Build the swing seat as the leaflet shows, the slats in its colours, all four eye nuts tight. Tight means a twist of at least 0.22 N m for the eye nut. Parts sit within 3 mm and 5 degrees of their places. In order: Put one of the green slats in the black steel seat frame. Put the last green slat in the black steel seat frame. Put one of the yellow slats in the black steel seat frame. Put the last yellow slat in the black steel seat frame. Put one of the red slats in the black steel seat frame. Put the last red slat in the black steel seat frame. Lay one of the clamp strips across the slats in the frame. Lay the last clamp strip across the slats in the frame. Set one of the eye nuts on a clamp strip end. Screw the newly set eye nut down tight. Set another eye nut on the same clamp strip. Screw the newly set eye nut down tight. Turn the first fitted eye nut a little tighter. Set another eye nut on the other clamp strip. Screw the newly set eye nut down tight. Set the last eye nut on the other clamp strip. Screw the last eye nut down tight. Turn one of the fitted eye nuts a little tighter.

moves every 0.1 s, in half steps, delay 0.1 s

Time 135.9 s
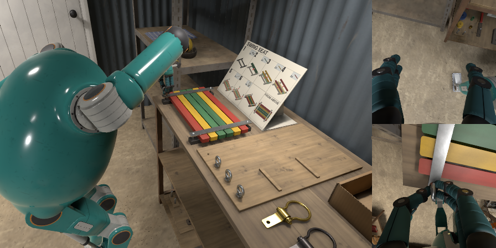C534 R480639527499600500561500421001t500490645i512509647m488509646e495560456 L388717528542587527554500416126t500575645i512426647m488426647e314631468

hold
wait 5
R500496500t500510495i500488494m500490495
R499494501501500501500t500503499i500496499m500497499
R499494501503500503500t500499500i500501500m500501500
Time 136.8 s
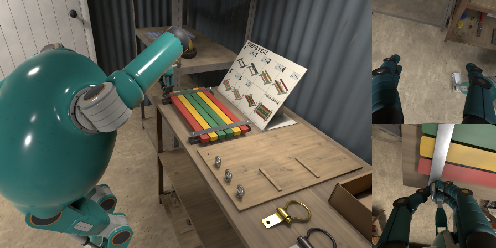C534 R480639527499600500561501421002t500490645i512509647m488510646e496560456 L388717528542587527554500416126t500575645i512426647m488426647e314631468

R501494501504500504500t500498500i500502500m500502500
R500498500509500505500t500496500i500503499m500503499
R501502499513500509500t500495500i500505499m500504499
R503502497516500512500t500487501i500515500m500513500
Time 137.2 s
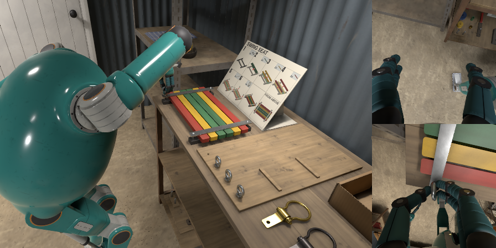C534 R480639527494600507561509421009t500486645i512513646m488513646e500559453 L387717528542587527554500416126t500575645i512426647m488426647e314631468

R504502498518500513500t500484501i500517500m500516500
R507500495515498510500i500513500
R509500490509498505500
R509500490503496503500i500502500
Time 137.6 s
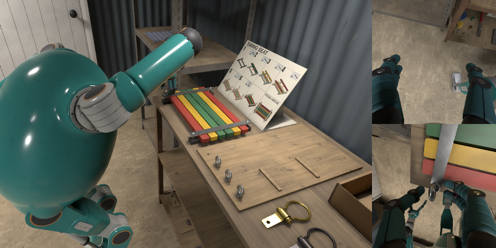C534 R481639526487598517560522423040t500471646i512528647m488528646e507558446 L388717528542587527554500416126t500575645i512426647m488426647e314631468

R511502491501494501500t500499500
R520502496
R527502497
R528500496
